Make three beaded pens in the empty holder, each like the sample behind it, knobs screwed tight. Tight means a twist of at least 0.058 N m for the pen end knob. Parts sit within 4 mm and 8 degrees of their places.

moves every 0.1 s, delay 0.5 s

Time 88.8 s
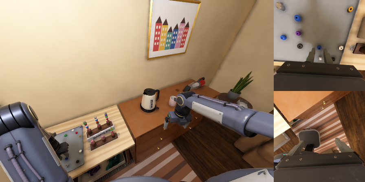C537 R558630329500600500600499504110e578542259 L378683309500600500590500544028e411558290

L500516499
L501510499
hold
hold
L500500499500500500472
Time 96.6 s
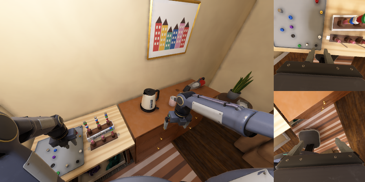C537 R558630330500600500600500504110e578542260 L395657312500600500590500545031e425542269

L485537479
L493530488
L498517495
L500506498
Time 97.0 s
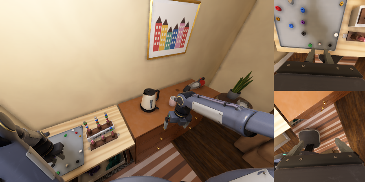C537 R558630330500600500600500504110e578542260 L381669297500600500590500545031e416548275

hold
hold
hold
hold
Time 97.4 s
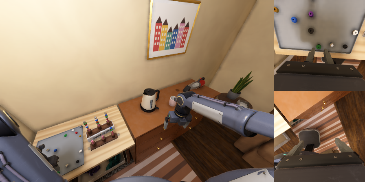C537 R558630330500600500600500504110e578542260 L375683290500600500590500545031e407555281

L500509499
L500517499
L500519499
L500516499
L500509499
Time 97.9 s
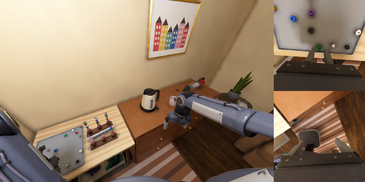C537 R558630330500600500600499504110e578542260 L375683290500600500590500545031e407555281

hold
L501501500
L501501499501500500469
L501501499
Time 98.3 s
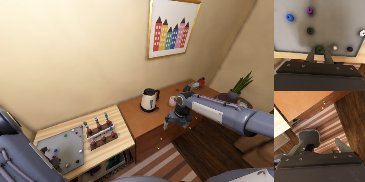C537 R558630330500600500600500504110e578542260 L375690290500600500590500545031e402560284

hold
hold
hold
hold
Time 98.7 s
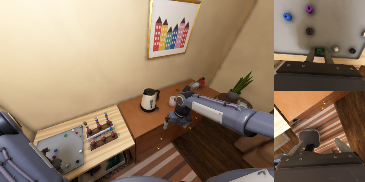C537 R558630330500600500600500504110e578542260 L375691290500600500590500544031e401560283

L500498499
L500486499
L501471500
L504460506
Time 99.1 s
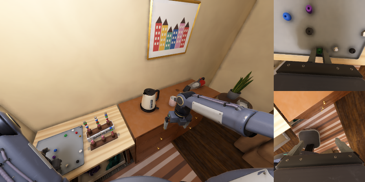C537 R558630330500600500600499504110e578542260 L375691290500600501590500545020e401560283

L509456512
L516461521e535477482
L522468527
L527472532
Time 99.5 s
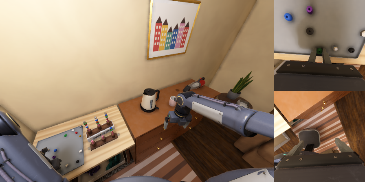C537 R558630330501600500600499504110e578542260 L375687290500600501590500545020e406555280

L530475532
L533478532
L534480531
L536481530500500499500
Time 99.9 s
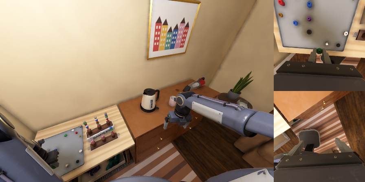C537 R558630330501600500600499504110e578542260 L380668297500600501590500545020e419546273

L537482530
L538484530
L539486528
L541488528500500500500
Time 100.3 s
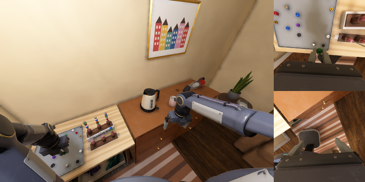C537 R558630330501600500600499504110e578542260 L394657311499600501589500545020e427542268

L542492527
L542499526e524502516
L539506524e525504519
L527516516e518505518
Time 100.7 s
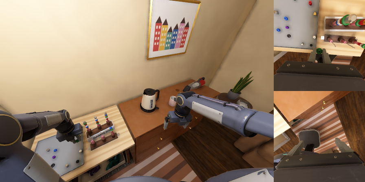C537 R558630330501600500600499504110e578542260 L410649324500600501589500545020e433541269

L514521507e510505516
L505515502
hold
L499501498
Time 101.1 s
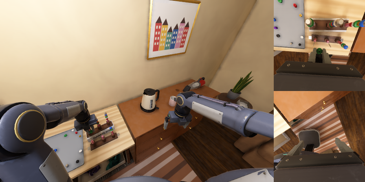C537 R558630330500600501600499504110e577542259 L429647336499600500589501545020e444542277

hold
hold
hold
hold
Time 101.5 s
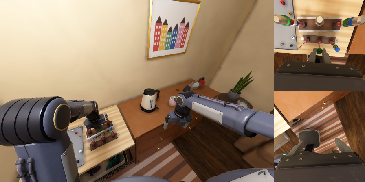C537 R558630329500600500600500504110e577542259 L434653339500600500589500545020e447544282

L500502500
L500504500
L500505499
L500505499
L500505499
L500505499
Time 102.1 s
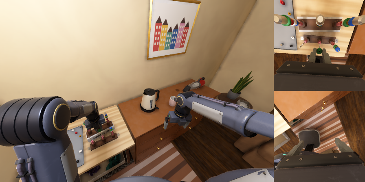C537 R558630329500600500600500504110e577542259 L434653339500600500589500545020e446544282

L500504499
hold
hold
hold
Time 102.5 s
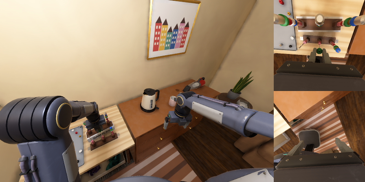C537 R558630329500600500600500504110e577542259 L434655339500600500589500545020e447544283

L499512499
L499523499
L500528499
L500527499500501499500
L500525499
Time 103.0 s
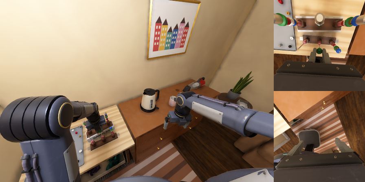C537 R558630329500600500600500504110e577542259 L435656339500600500589500545020e447544284

L500521499500500500510
L500512499500500500509
hold
hold
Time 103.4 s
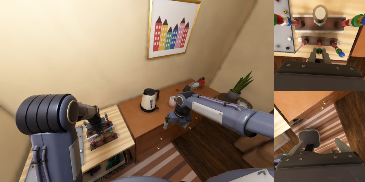C537 R558630329500600500600500504110e577542259 L434665339500600500589500545020e447549291

L500498499
L500485499
L500470499500500500496
L500459499
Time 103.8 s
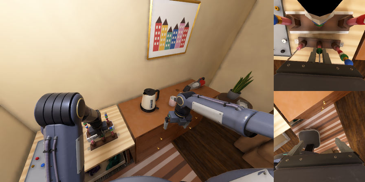C537 R558630329500600500600500504110e577542259 L434672339500600500590500544030e447551295

L498453499
L489455495e492485465
L478461491
L465476489
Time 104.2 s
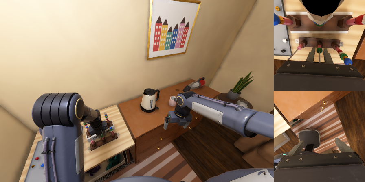C537 R558630329500600500600500504110e577542259 L434667339501600500590500544025e447548290

L454491488
L450504489
L451511492
L451516496
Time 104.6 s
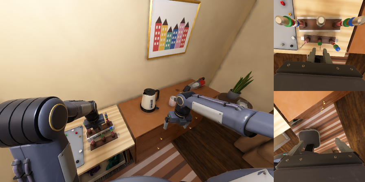C537 R558630329500600500600500504110e577542260 L431648338501600500590499544025e443542276

L453519500
L454522505
L455525510
L460526515
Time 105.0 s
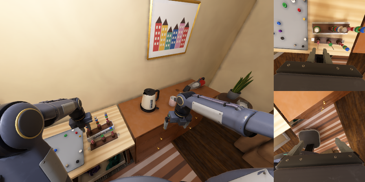C537 R558630330500600500600500504110e577542260 L412644334501600500590499544025e434542276

L462528519
L468530524
L473533528
L480537530e489536532
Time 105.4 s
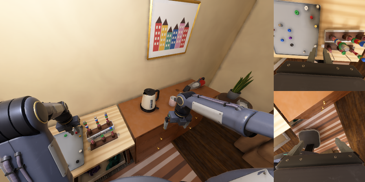C537 R558630329500600501600500504110e578542259 L391653335501600499590500544025e428549288

L487539528
L494534519
L498528510
L501516504
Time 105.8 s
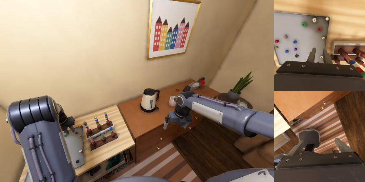C537 R558630329500600501600500504110e578542259 L376666345501600499590500544025e419563303

hold
hold
hold
hold
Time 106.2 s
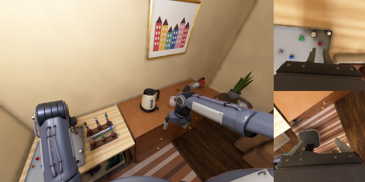C537 R558630329500600500600500504110e578542259 L371681354501600499590500544025e416577313

hold
L501500500
hold
L501500499
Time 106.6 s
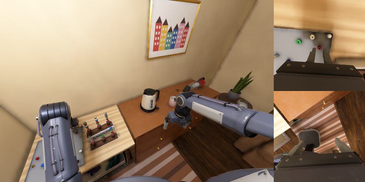C537 R558630329500600500600499504110e578542259 L371684355501600499590500544025e415578313

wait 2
L500508499
L500516500501500501500
L500519500
L500516499
L500510499
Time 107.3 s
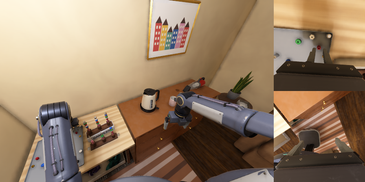C537 R558630329500600500600500504110e578542259 L371684355501600500590500544025e416578313

hold
hold
L501500499500500500475
hold
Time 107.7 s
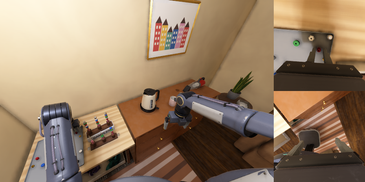C537 R558630329500600500600500504110e578542259 L371690356500600500590500544025e414581315

hold
hold
hold
hold
L500498499
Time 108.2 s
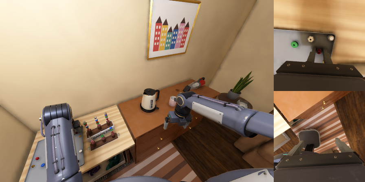C537 R558630329500600500600500504110e578542259 L371691356500600500590500544025e414582315

L500485499
L501470498
L504460494
L508456488
L513457481
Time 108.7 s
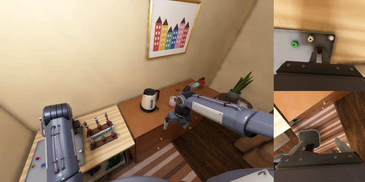C537 R558630329500600500600499504110e578542259 L371691355500600500590500544015e414582315

L518460477e520463473
L524464474
L529469474
L533471475
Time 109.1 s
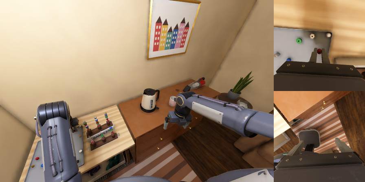C537 R558630329501600500600499504110e578542259 L372677354500600501590500544015e418570309

L538473477
L541478481
L544480485
L547483490
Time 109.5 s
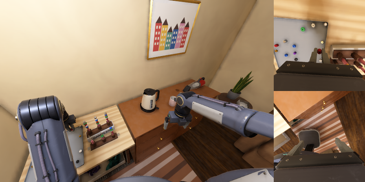C537 R558630329501600500600499504110e578542259 L381660344500600501590500544015e426555296

L548488495
L550493501
L549499506e518497495
L548508511
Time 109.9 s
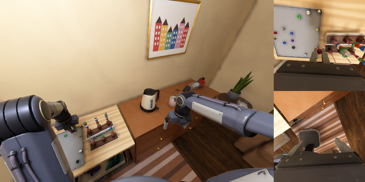C537 R558630329501600500600499504110e578542260 L397648335500600501590500544015e432544279

L542516514
L528522511
L514524506
L505515502
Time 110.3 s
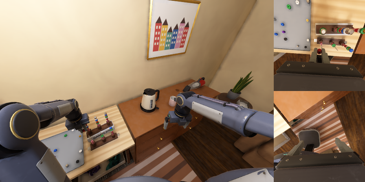C537 R558630330501600500600499504110e578542260 L419643334500600500590500544015e439541273

L501506500
hold
hold
hold
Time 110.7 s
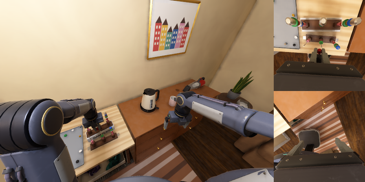C537 R558630329500600500600500504110e577542259 L434650339499600500590501544015e446543281

hold
hold
L499501499
hold
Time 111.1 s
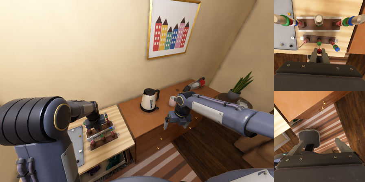C537 R558630329500600500600500504110e577542259 L434653339500600500590500544015e447544281

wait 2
L500502499
L500503498
L500505498
L500505499
L500505500
L500505499
L499504499
hold
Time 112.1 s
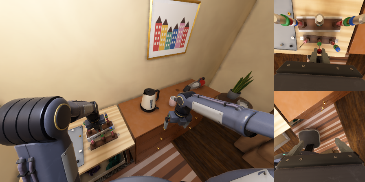C537 R558630329500600500600500504110e577542259 L435654339500600500590500544015e447544282

L500501499
hold
L500501499
L500506499
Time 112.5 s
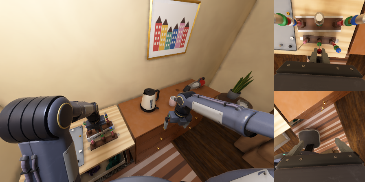C537 R558630329500600500600500504110e577542259 L434655339500600500590500544015e447544283

L500515499
L500521499
L500524499
L500523499500500499500
L499520499
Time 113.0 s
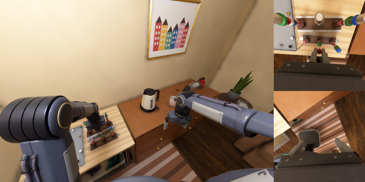C537 R558630329500600500600500504110e577542259 L435656339500600500590500544015e447545284

L499514499500500500510
L500507499500500500509
hold
hold
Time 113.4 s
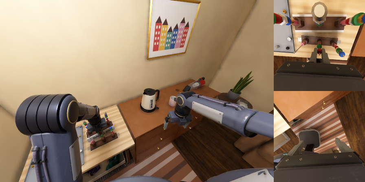C537 R558630329500600500600500504110e577542259 L435665339500600500590500544015e447548291

hold
hold
L500491499
L500475500
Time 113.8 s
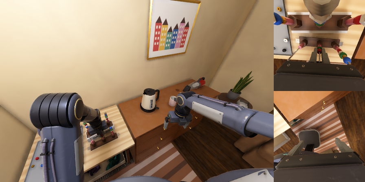C537 R558630329500600500600500504110e577542259 L435669339500600500590500544023e447550293

L499460499500501500500
L498451498500503500500e496482463
L492450496500508500500
L482454493500514500500
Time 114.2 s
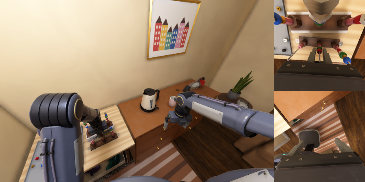C537 R558630329500600500600500504110e577542259 L435668339500600500590500544024e447549292

L472461490500518500500
L466471489500519500500
L462480489499519501500
L461489491499519501500
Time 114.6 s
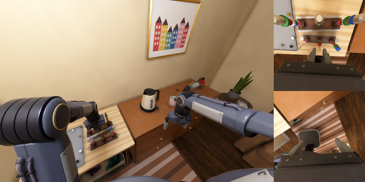C537 R558630329500600500600500504110e577542259 L433648338501600500592499539024e444542278

L461495493500519500500
L462501495500519500500
L464508499500519501500
L465513502500519501500
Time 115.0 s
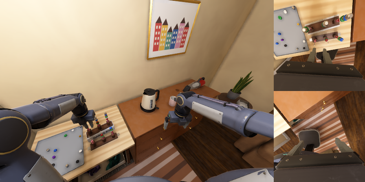C537 R558630330500600500600500504110e578542260 L420634334501600500599499512024e433540267

L468518505500519500500
L471522507501519500500
L476526509501519500500
L480529510501519501500
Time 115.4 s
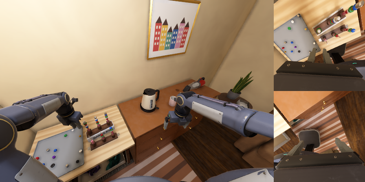C537 R558630330500600501600500504110e578542260 L403634333500600499598500483024e429541268

L483532512501519501500
L486533513500519500500e492517527
L489536513500519500500e492519527
L492538514501518500500
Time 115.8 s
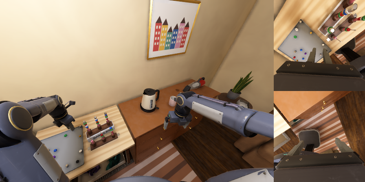C537 R558630329500600501600500504110e578542259 L390643336501600499589499455024e426546279

L493542513501518501500
L495547512501519501500
L497545510501517500500
L499537505500512500500
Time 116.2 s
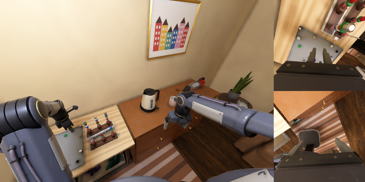C537 R558630329500600500600500504110e578542259 L384658342500600499572499431024e421554292

L500525502500508500500
L501511500
L501502499
hold
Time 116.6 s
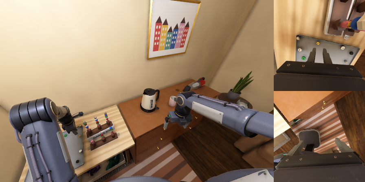C537 R558629329500600501600500504110e578542259 L381677348500600499551499414024e415565302

hold
hold
hold
hold
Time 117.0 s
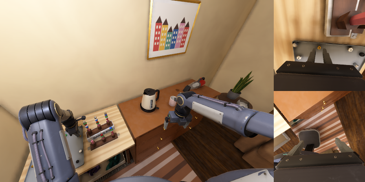C537 R558629329500600501600500504110e578542259 L381683348500600499545499411024e413569305

hold
L501509499501500501500
L500517499
L500519499
L500516499
L501509499501500500500
L501503499
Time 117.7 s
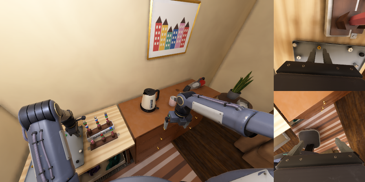C537 R558629329500600500600500504110e578542259 L381684349500600500545500411024e413570306

hold
L500501499500500500477
hold
hold
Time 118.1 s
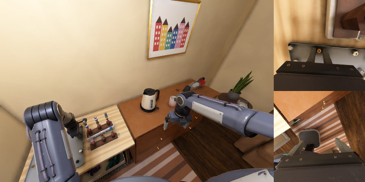C537 R558629329500600500600500504110e578542259 L382691348500600500545501411024e412573308

hold
hold
hold
L500497499
L500483499
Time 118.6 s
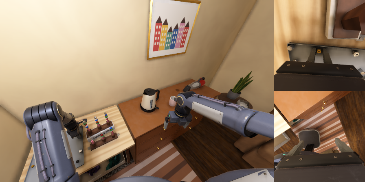C537 R558629329500600500600500504110e578542259 L381691348500600501545501411019e412573308

L500468498500498500500e510478487
L495457492500492500500e512472481
L491454485500486500500
L491457478500483500500
